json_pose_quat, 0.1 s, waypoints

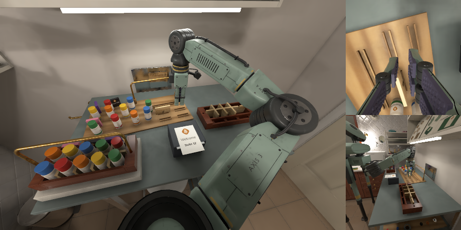R 686 -102 90, 0 0 -100, -100 8 0, 15. Base. Head -8 43. Camera 238 -11 420, 72 -10 -68, -13 -99 0
{"arm": {"position": [0.686, -0.102, 0.090], "rotation": [0.001, 0.679, -0.734, -0.002], "gripper": 0.015}, "base": [0.000, 0.000, 0.000], "head": [-0.134, 0.752]}

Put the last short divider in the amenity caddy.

{"arm": {"position": [0.697, -0.064, 0.090], "rotation": [0.000, 0.752, -0.660, 0.000]}}
